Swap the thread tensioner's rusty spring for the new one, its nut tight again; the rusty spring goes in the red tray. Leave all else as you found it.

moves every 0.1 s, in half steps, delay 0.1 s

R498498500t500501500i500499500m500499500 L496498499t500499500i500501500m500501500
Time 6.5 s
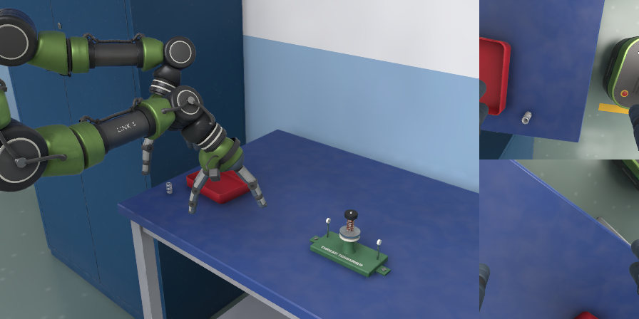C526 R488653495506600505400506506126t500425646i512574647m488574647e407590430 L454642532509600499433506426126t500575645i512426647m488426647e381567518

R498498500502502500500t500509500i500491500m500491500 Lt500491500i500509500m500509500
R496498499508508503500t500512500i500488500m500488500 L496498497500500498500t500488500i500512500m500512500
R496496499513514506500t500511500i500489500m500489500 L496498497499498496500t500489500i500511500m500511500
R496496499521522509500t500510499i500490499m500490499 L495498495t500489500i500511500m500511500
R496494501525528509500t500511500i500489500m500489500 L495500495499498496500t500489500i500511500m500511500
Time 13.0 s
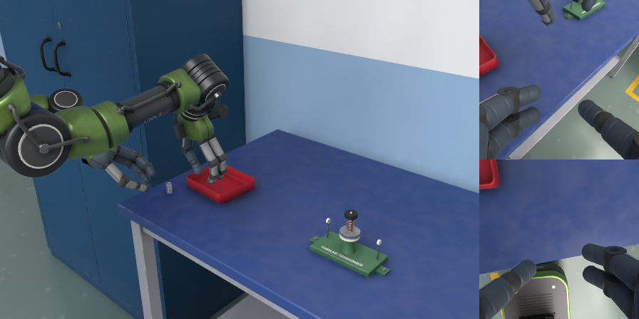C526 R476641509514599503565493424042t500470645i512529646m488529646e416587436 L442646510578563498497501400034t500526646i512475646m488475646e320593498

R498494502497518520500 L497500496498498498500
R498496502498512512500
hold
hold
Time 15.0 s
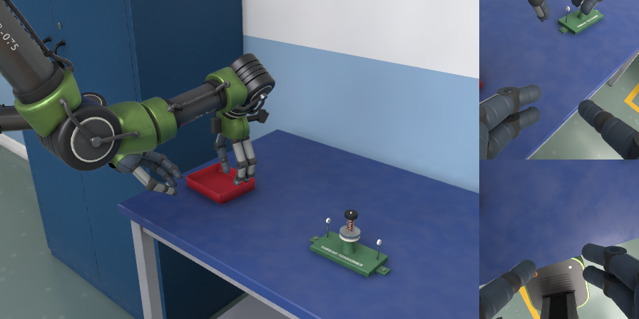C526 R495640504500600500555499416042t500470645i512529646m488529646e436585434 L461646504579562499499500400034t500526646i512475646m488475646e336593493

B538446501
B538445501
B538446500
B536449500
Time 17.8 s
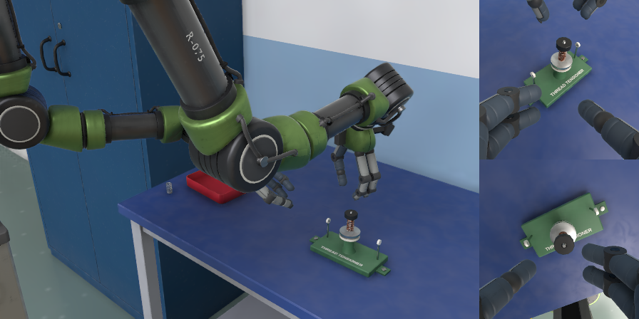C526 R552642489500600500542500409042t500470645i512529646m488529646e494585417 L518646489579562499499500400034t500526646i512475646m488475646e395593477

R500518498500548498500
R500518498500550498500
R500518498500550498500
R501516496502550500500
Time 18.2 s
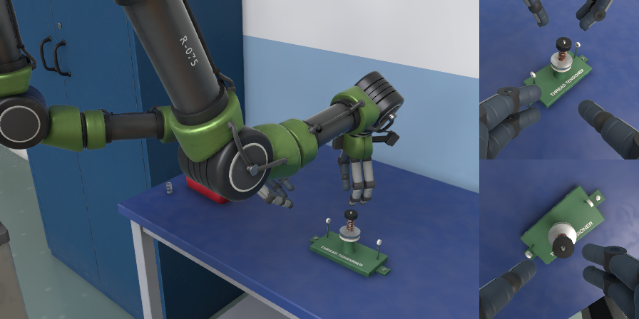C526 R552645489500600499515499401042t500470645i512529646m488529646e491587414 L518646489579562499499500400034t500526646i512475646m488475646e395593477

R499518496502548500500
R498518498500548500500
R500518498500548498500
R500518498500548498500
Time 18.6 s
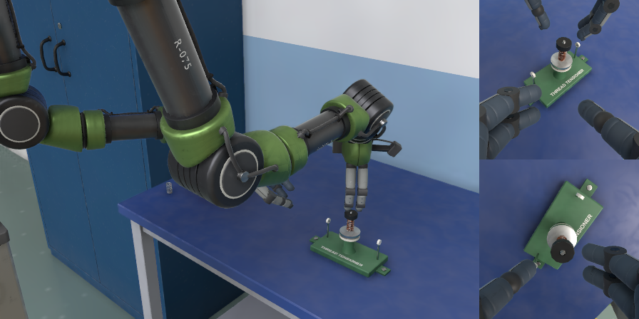C526 R552648489499600500487500401042t500470645i512529646m488529646e488589412 L518646489579562499499500400034t500526646i512475646m488475646e395593477

R500518498500546498500
R498520498500542498500
R498524498500538500500
R498528498500534500500
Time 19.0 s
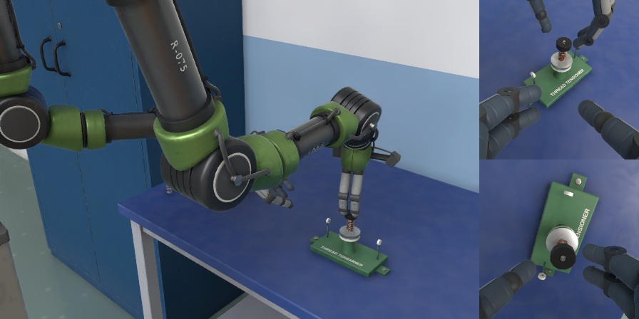C526 R553651488500600500462500407042t500470645i512529646m488529646e485589411 L518646489579562499499500400034t500526646i512475646m488475646e395593477

R498526500500528500500
R498522500500522498500
R498514500
hold
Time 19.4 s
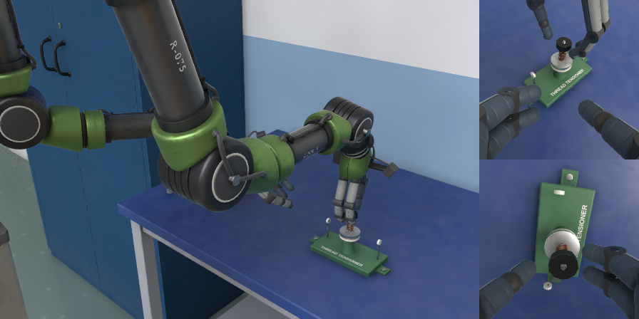C526 R553656488500600500448500415042t500470645i512529646m488529646e484590411 L518646489579562499499500400034t500526646i512475646m488475646e395593477

hold
hold
R496500497t500504500i500496500m500496500
R497500496500500502500t500509500i500491500m500491500
R497500496t500512500i500488500m500488500
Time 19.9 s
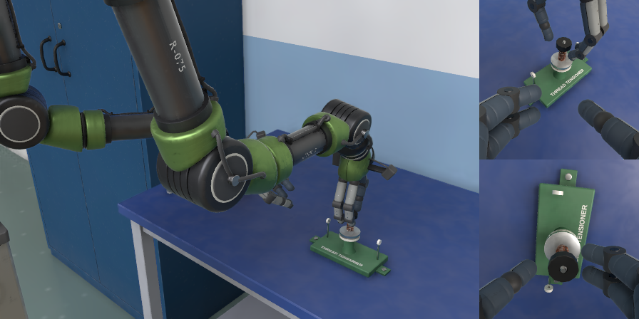C526 R553657488500600500447500415039t500472645i512528646m488528646e484590411 L518646489579562499499500400034t500526646i512475646m488475646e395593477

Rt500508500i500492500m500492500
Rt500506498i500495499m500495499
Rt500514495i500489497m500490497
Rt500521491i500483494m500484494
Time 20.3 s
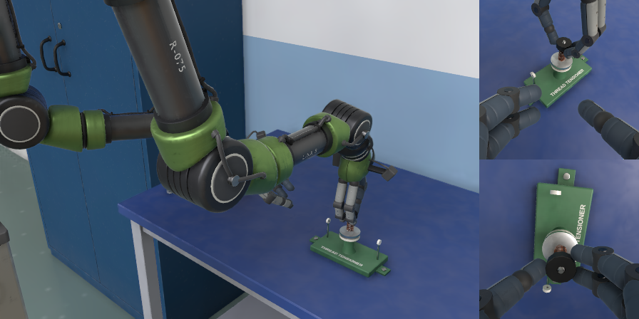C526 R552657488499600500447500415020t500481645i512519646m488518646e484590411 L518646489579562499499500400034t500526646i512475646m488475646e395593477

R498498498500496500500t500521490i500483493m500484494
R498498498500468500500t500521490i500482493m500484494
R496498497500434500500
R496498497500398500500
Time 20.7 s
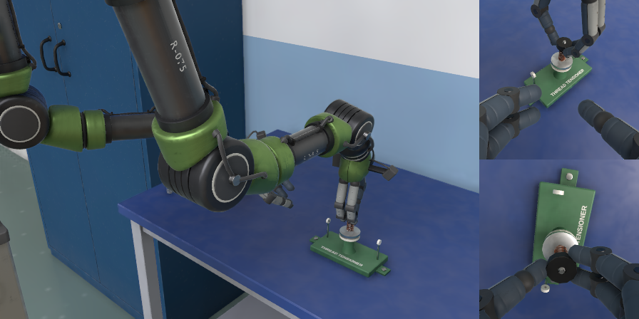C526 R553657488499600499454499411016t500483644i512517646m488516646e484590411 L518646489579562499499500400034t500526646i512475646m488475646e395593477

R496498497502374500500
R496498497504360501500
R496498497504354501500t500519492i500486495m500487495
R496498497504354501500t500516494i500488496m500489496
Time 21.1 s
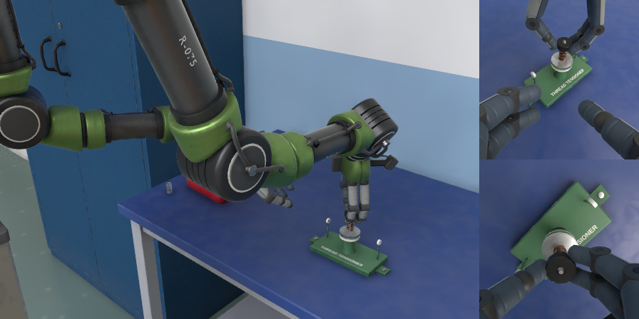C526 R552657488500600499521499402016t500483644i512516646m488515646e490587414 L518646489579562499499500400034t500526646i512475646m488475646e395593477

R496498497502352502500t500513495i500490497m500491497
R496498497502352502500t500512496i500491497m500493498
R496498497502358502500t500509497i500494498m500495498
R496498497502384502500t500503499i500498499m500498499
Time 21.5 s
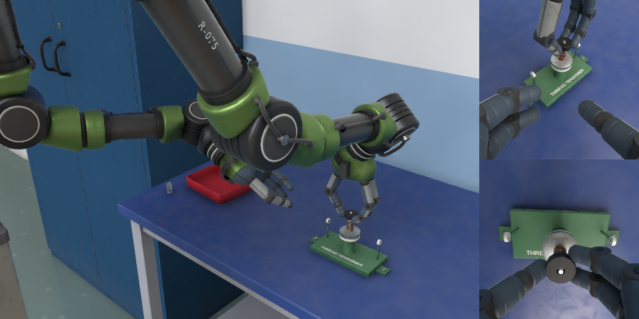C526 R552657488501600500587499450017t500482645i512517646m488516646e502581423 L518646489579562499499500400034t500526646i512475646m488475646e395593477

R496496497500422502500t500499500i500501500m500501500
R498498498500484502500t500498500i500502500m500502500
R498498498498542502500t500497500i500503500m500503500
R498498500500594500500t500496500i500504500m500504500
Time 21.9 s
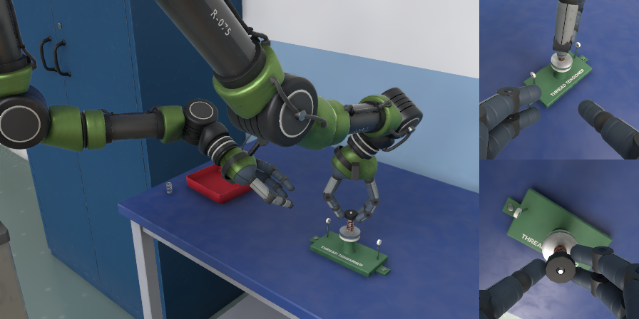C526 R552657488500600500599500485021t500480645i512519646m488517646e508575430 L518646489579562499499500400034t500526646i512475646m488475646e395593477

R498498500500622500500
R498498500500638500500
R498498500500644502500m500503500
R498498500502646500500t500499500i500501500
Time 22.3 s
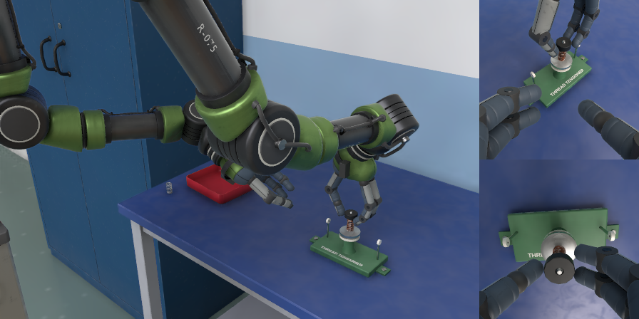C526 R552657488500600499568499426028t500476645i512522646m488521646e501582422 L518646489579562499499500400034t500526646i512475646m488475646e395593477

R498498500502644500500i500501500
R498496500502640498500i500501500
R498496500502634498500t500501501i500498501m500499501
R498496502502612498500t500504500i500495500m500497500
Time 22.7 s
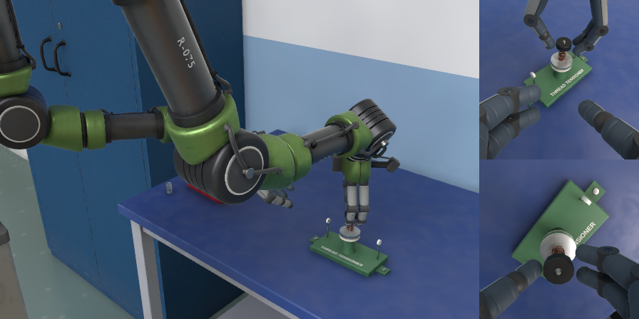C526 R552657487499600499492499400030t500476645i512523646m488523646e489588413 L518646489579562499499500400034t500526646i512475646m488475646e395593477

R499498504502584498500t500504500m500496500
R499498504502550498500t500505500i500496500m500495500
Rt500504499i500496499m500497500
Rt500511496i500491497m500492498
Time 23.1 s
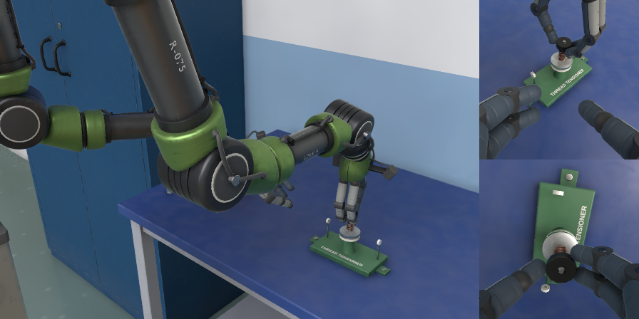C526 R553657488499600500448500414022t500480645i512519647m488520646e484590411 L518646489579562499499500400034t500526646i512475646m488475646e395593477

R498498500500504500500t500518492i500485494m500485494
hold
Rm500486495
hold
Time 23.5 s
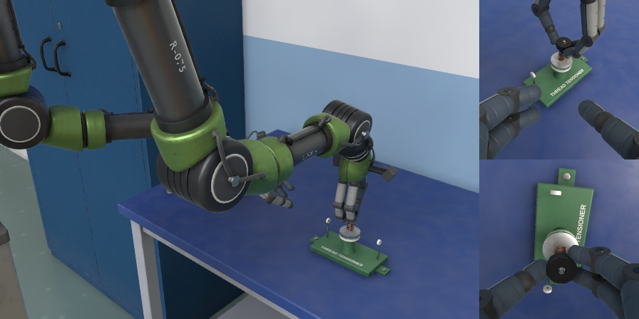C526 R553657488499600500446500416017t500483644i512516646m488518646e484590411 L518646489579562499499500400034t500526646i512475646m488475646e395593477

R498496498500486500500t500514495i500488496m500488496
R496498497500458500500t500513495i500489496m500489496
R496498497500422500500t500512496i500490497m500490497
R496498497500390500500t500512496i500491497
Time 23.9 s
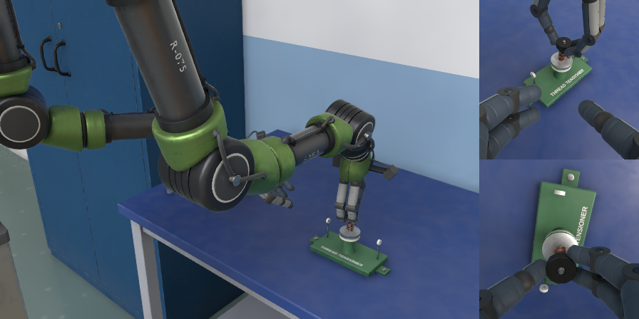C526 R553657488499600500457499410017t500482644i512516646m488518646e484590411 L518646489579562499499500400034t500526646i512475646m488475646e395593477

R496498497502370500500t500511496m500491497
R496498499502358500500i500492497
R496498499504354501500
R496498497502352502500
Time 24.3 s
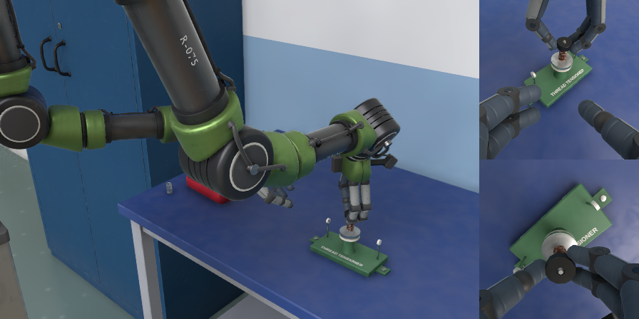C526 R552657488500600499528499404018t500482644i512516646m488517646e491587415 L518646489579562499499500400034t500526646i512475646m488475646e395593477

R496498497502354502500
R496498497500354502500
R496498497500366502500t500507498i500496499m500495499
R497496496500394502500t500501500i500499500m500499500
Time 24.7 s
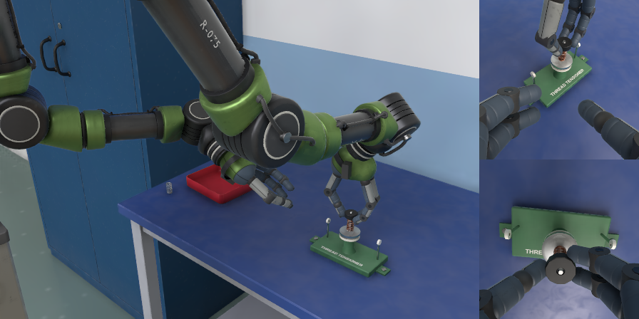C526 R552657488501600500590499456018t500482644i512516646m488517646e503580424 L518646489579562499499500400034t500526646i512475646m488475646e395593477

Rt500499500i500501500m500501500
R498498498500502502500t500498500i500502500m500502500
R498498498498560502500t500497500i500503500m500504500
R498498498498604500500t500497500i500503500
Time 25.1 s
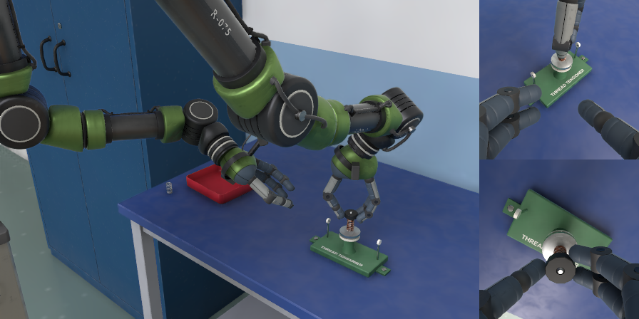C526 R552657488500600500598500483022t500480645i512518646m488519646e508575430 L518646489579562499499500400034t500526646i512475646m488475646e395593477

R498498500500630500500
R496498499500640500500t500498500i500504500m500502500
R498498500502644500500t500498500
R498498500502646500500i500503500
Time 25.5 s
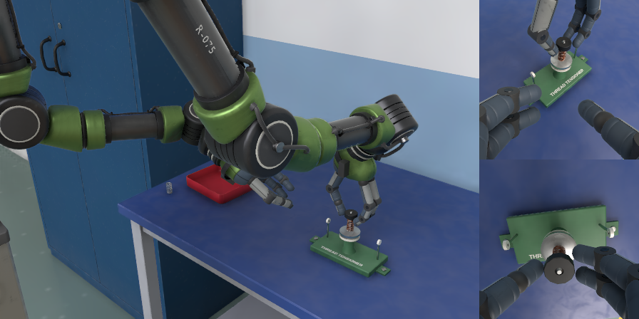C526 R552657488500600499563499422028t500477645i512521646m488523646e500582421 L518646489579562499499500400034t500526646i512475646m488475646e395593477

R498498500502644500500m500501500
R498498500502640500500
R498498502502630498500t500504500i500496500m500496500
R499496504502604498500
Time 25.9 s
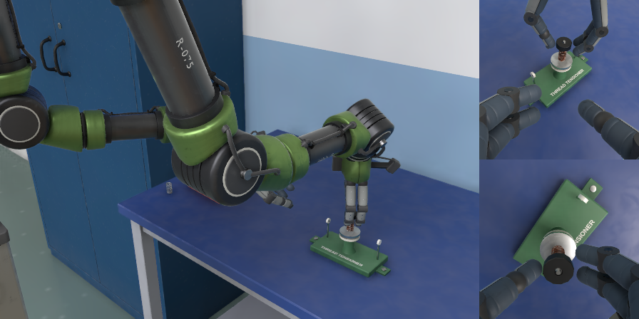C526 R552657487499600499486499401031t500475645i512523646m488523646e489588413 L518646489579562499499500400034t500526646i512475646m488475646e395593477

R499496504502566498500i500496500m500496500
R498496502502506498500t500499500i500501500m500500501
R496500497500450500500t500503499i500498499m500498499
R496500497500402500500t500508498i500494498m500494498
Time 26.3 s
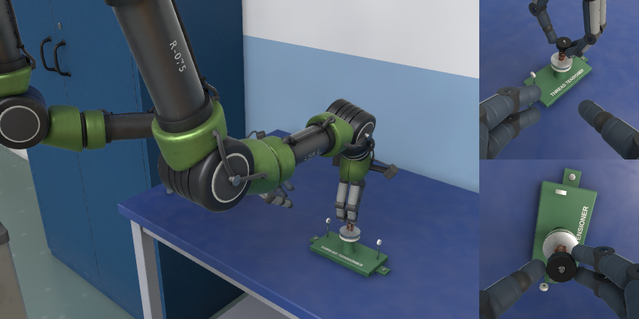C526 R552656488499600500457500410025t500478645i512520646m488520647e484590411 L518646489579562499499500400034t500526646i512475646m488475646e395593477

R498500500500374500500t500512496i500490497m500490497
R496498499502360500500i500492498
R496498499502356500500t500511497m500492498
R496498499504354501500
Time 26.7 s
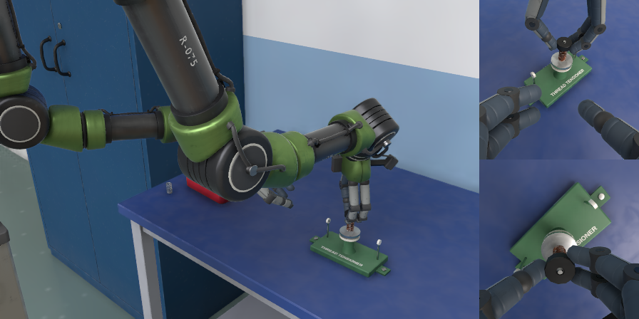C526 R552657488500600499524499403018t500481644i512516645m488517646e491587414 L518646489579562499499500400034t500526646i512475646m488475646e395593477

R496498497502354502500
R496498497502354502500t500510496i500494498
R496498497500362502500t500507497i500495499m500494498
R496496497500388502500t500502500i500499500m500498500
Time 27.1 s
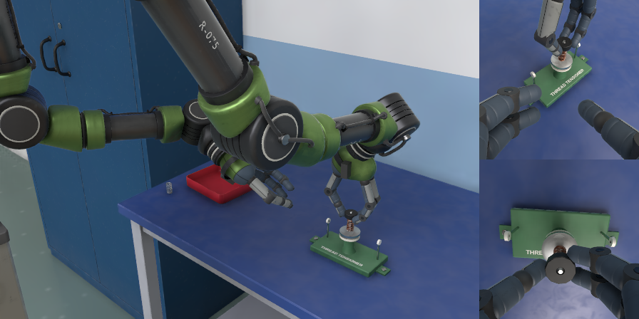C526 R552657488501600500588499452017t500482644i512516645m488517646e502580423 L518646489579562499499500400034t500526646i512475646m488475646e395593477

R496496497500428502500t500499500i500501500m500501500
R496498497500490502500t500498500i500502500m500502500
R498498498500550502500t500497500i500503500m500503500
R498498500500598500500t500497500i500503500m500503500
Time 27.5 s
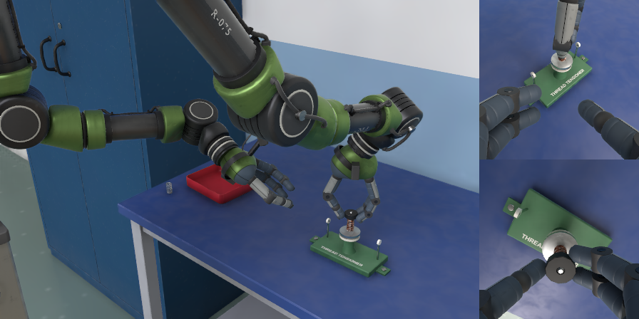C526 R552657488500600500599500484021t500480645i512518645m488519646e508575430 L518646489579562499499500400034t500526646i512475646m488475646e395593477

R498498500500626500500i500503500
R498498500500640500500
R498498500500644500500t500499500i500502500m500502500
R498498500502644500500t500498500i500503500m500502500
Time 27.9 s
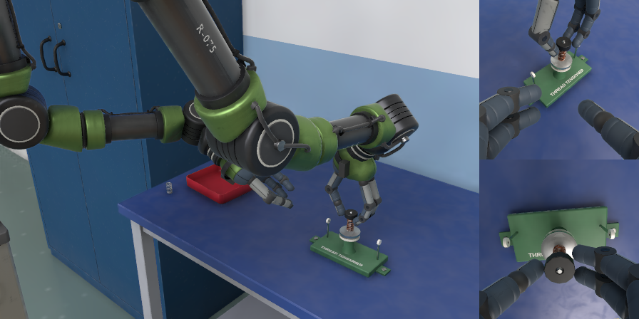C526 R552657488500600499566499425027t500477645i512521645m488521646e500582421 L518646489579562499499500400034t500526646i512475646m488475646e395593477

R498498502502644500500i500503501
R500496502502640498500t500498501m500502501
R500496502502634498500t500502501i500499501m500498501
R500496502502610498500t500504500i500496500m500496500
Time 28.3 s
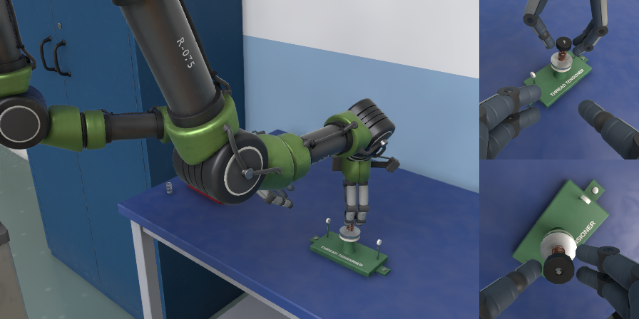C526 R552657487499600499490498400031t500475645i512524646m488523647e489588413 L518646489579562499499500400034t500526646i512475646m488475646e395593477

R500496502504578499500t500505500m500494500
R498498502502518498500t500504500i500495500
R496500499500460500500t500503499i500498499m500497499
R496500497500410500500t500508498i500495499m500494498
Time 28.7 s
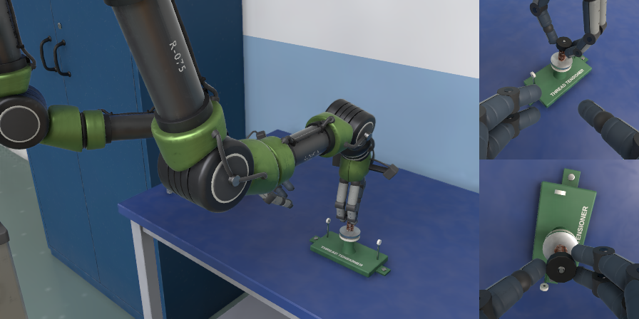C526 R552656488500600500455500411022t500480645i512519646m488519647e484590411 L518646489579562499499500400034t500526646i512475646m488475646e395593477

R496500499500378500500t500512495i500492497m500491496
R496498499502362500500t500512495i500491497m500492497
R496498499502356500500t500512496i500492498
R496496497504354501500m500493498
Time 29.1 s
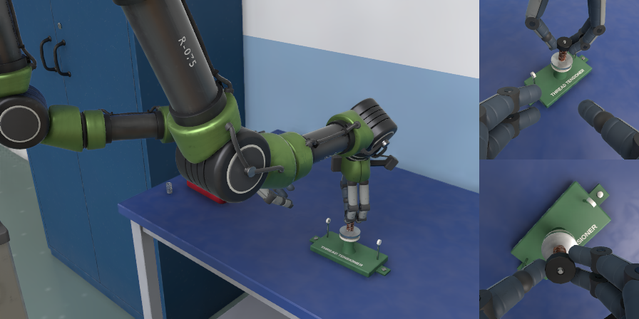C526 R552657488500600499520499402017t500482644i512517645m488516645e490588414 L518646489579562499499500400034t500526646i512475646m488475646e395593477

R496496497502354502500
R496498497502354502500
R496498497500358502500t500509497i500494498m500494498
R496496497500382502500t500503499i500498499m500498499
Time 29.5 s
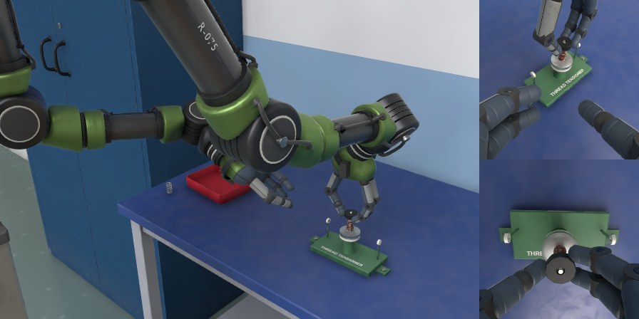C526 R552657488501600500586499448017t500482645i512517646m488516646e501581423 L518646489579562499499500400034t500526646i512475646m488475646e395593477

R496496497500416502500t500499500i500501500m500501500
R498498498500478502500t500498500i500502500m500502500
R498498498498538502500t500497500i500503500m500503500
R498498498498590502500t500496500i500504500m500504500
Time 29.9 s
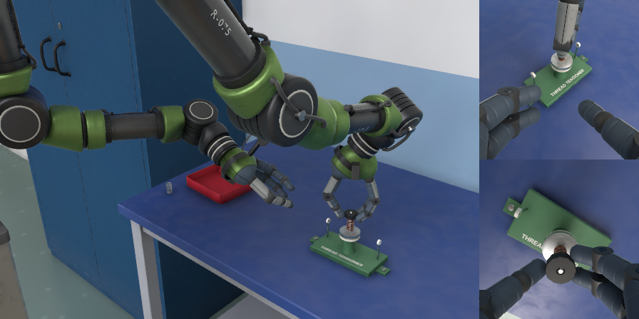C526 R552657488500600501599500486021t500480645i512519646m488518646e508575430 L518646489579562499499500400034t500526646i512475646m488475646e395593477

R498498500500622500500
R498498500500638500500i500502500
R498498500502644500500i500502500m500502500
R498496500502644500500t500499500m500502500
